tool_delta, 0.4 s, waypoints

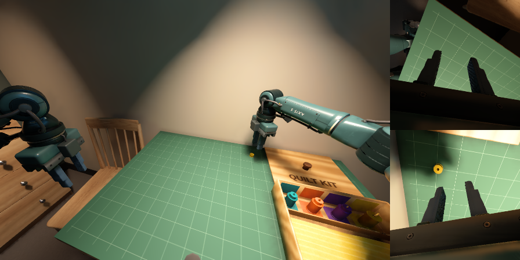R 281 356 470, 0 100 -1, 10 -1 -100, 33. L -340 296 249, 0 100 -1, -3 1 100, 44. Base. Head -1 31. Camera 1262, 0 52 86, 100 0 0

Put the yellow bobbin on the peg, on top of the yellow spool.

R514463567500501505500 B500500500
